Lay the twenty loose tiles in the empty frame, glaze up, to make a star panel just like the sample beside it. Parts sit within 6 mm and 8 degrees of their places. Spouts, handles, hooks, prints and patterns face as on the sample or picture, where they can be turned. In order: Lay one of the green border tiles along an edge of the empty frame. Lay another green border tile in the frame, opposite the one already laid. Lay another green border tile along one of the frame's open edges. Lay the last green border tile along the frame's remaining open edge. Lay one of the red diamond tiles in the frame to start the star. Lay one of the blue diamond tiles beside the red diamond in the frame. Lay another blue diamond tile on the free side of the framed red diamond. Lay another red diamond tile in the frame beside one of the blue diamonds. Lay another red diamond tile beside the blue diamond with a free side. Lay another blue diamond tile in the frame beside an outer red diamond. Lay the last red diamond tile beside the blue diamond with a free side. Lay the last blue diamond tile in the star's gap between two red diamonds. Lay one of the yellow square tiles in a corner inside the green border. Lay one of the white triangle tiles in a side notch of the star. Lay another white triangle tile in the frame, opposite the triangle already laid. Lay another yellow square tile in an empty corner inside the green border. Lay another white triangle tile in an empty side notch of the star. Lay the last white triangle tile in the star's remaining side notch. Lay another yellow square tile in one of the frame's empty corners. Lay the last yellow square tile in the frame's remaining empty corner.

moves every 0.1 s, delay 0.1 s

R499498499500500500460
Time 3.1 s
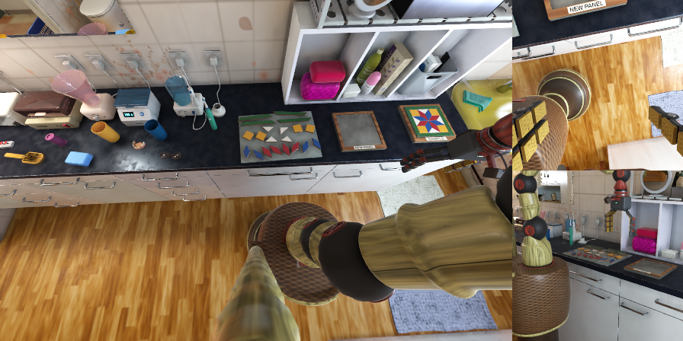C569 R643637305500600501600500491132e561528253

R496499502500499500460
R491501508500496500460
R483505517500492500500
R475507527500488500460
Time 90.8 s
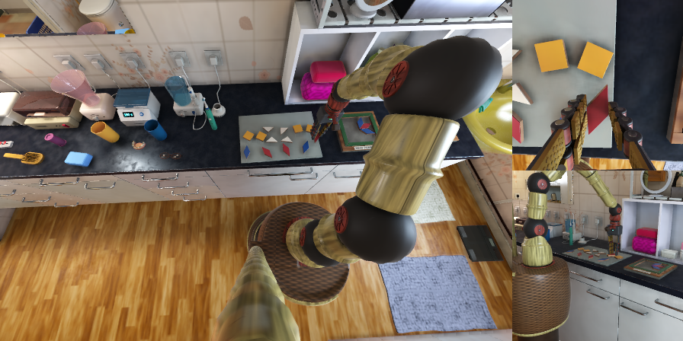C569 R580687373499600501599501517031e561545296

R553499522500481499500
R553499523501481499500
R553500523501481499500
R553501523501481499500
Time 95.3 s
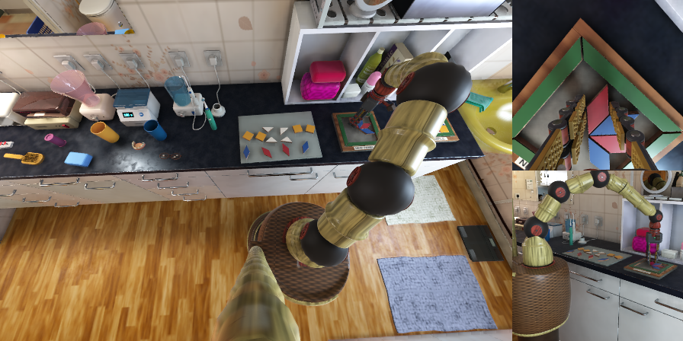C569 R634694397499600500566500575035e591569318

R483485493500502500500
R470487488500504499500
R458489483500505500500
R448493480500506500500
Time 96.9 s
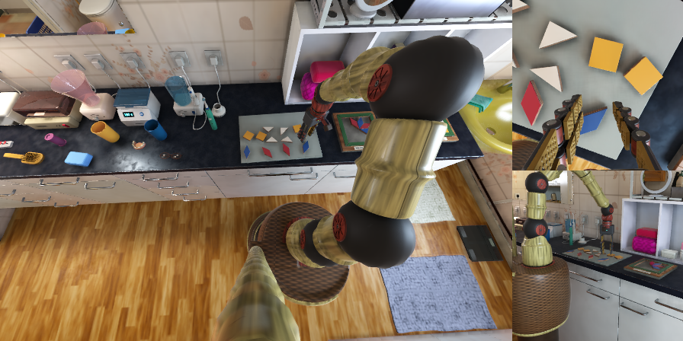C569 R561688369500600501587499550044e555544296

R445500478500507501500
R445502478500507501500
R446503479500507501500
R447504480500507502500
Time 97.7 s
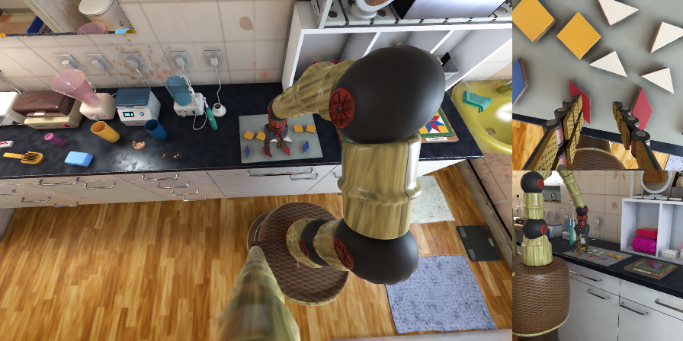C569 R520691353501600500594499533044e539541287

R487501494
hold
R499499499
hold
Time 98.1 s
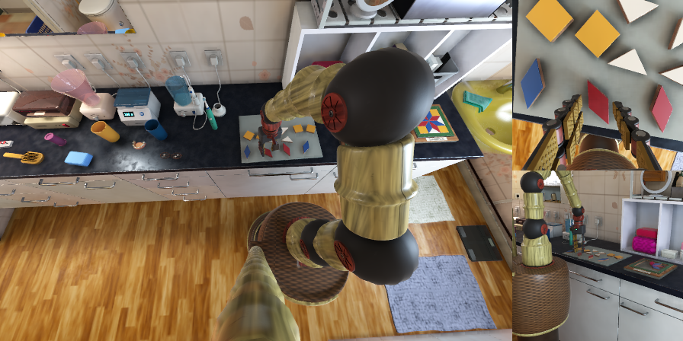C569 R515692351500600501595500531044e536542287

hold
R501498499500501500500
hold
hold
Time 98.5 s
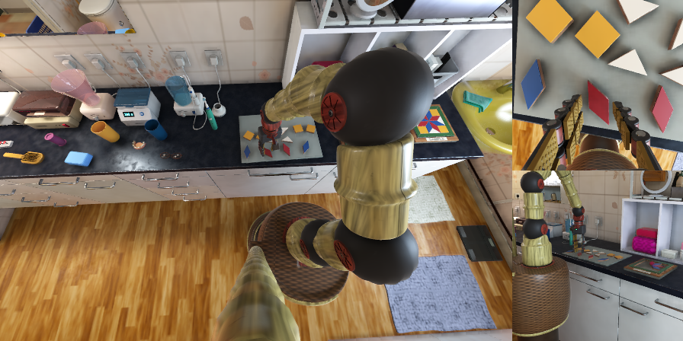C569 R514692351500600500595500531044e536542287

hold
hold
hold
R502499499
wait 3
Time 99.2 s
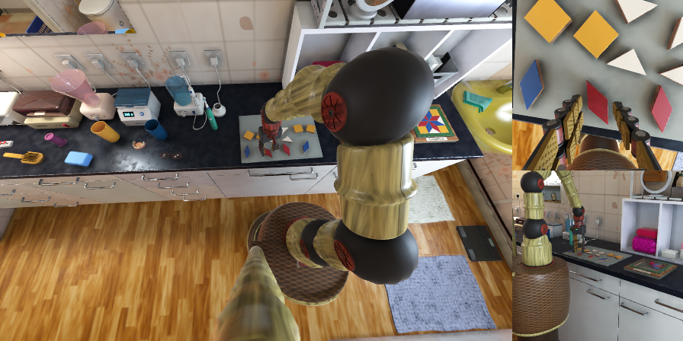C569 R515692351500600500595500531044e536542287

R502501498
R502505498
R502507499
R501507500
R500505500
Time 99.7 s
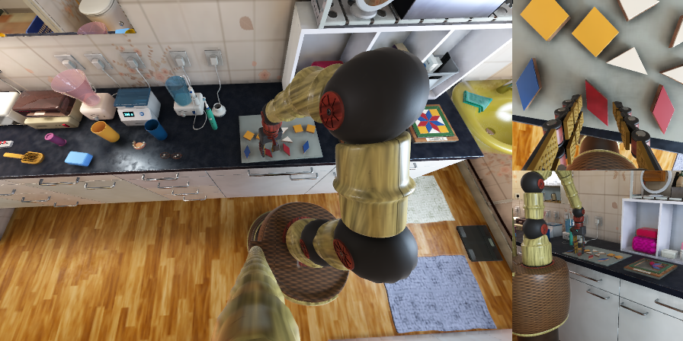C569 R515694351500600500595500531044e536543288

hold
R501500498
R501499498
R501499499500500501484
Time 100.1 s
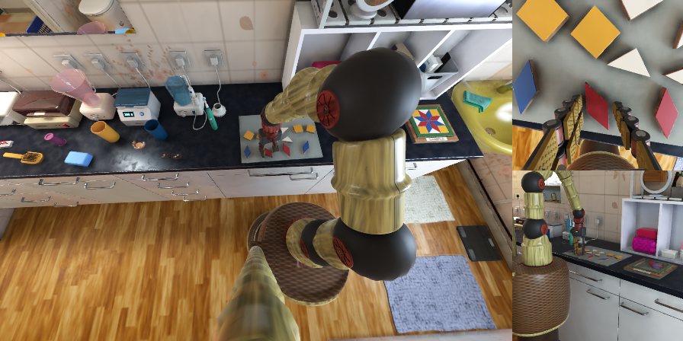C569 R515696351500600500595500531044e536543289

hold
R501498499500500500500
hold
hold
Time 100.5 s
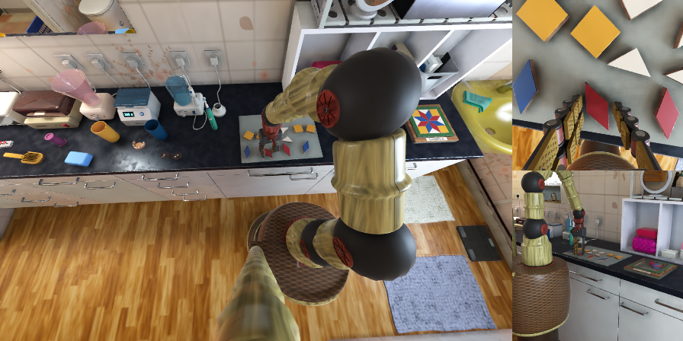C569 R515696351499600500595501531041e536544289

hold
hold
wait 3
R501493499
R502488499
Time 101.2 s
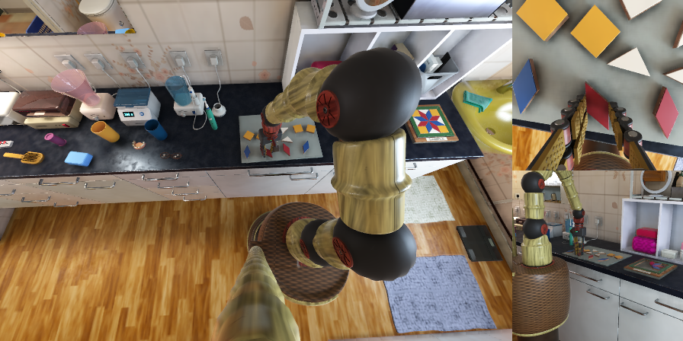C569 R515696351500600500595500531031e536543289

R509482500
R518481502
R533483505500502500500
R546487508500503500500
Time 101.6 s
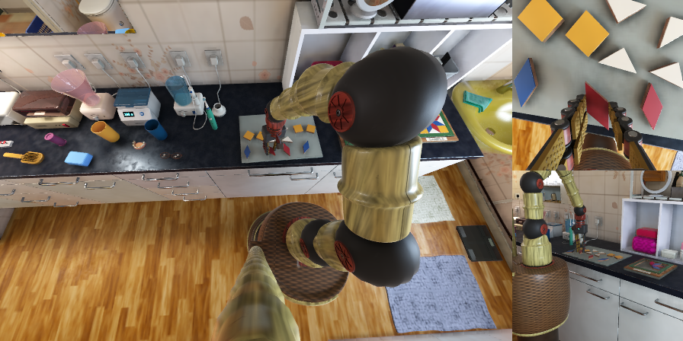C569 R520689352499600501595501531031e538541286

R555492510500503500500
R559494510500503499500
R561496510500503499500
R561498510500503499500
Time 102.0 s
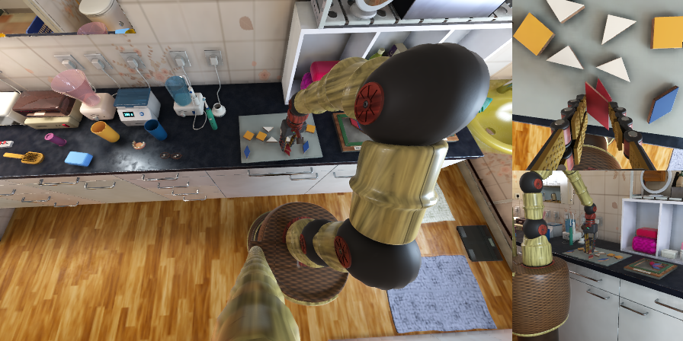C569 R541687356498600500596502526031e546540285

R561499511500503499500
R561499511500503498500
R562498511501503498500
R562499510501503498500
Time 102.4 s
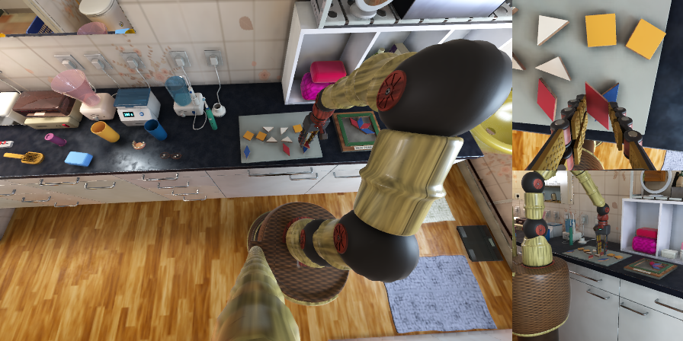C569 R564687361498600500597502522031e555541289

R562499510501503499500
R561499511500503499500
R561499511500504499500
R561498511500504499500
